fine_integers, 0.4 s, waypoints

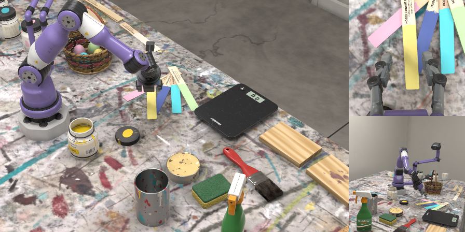R 308 102 77, -6 54 -84, 100 9 -1, 44. Camera 461 -1284 1173, -4 75 -66, 100 6 0
30756,10155,7689,-18002,-19657,-5147,4383

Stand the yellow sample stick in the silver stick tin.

31330,10667,2091,-17810,-19676,-5419,4328
